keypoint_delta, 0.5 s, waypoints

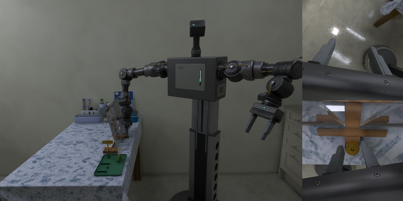R -234 663 1622, -8 100 1, -22 -2 98, 37. L 412 324 755, -48 86 -15, -31 0 95, 70. Base. Camera 705, -1 23 97, 100 3 0

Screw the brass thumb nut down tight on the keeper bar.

R501500500538502546460496454 L500500500 B500500500
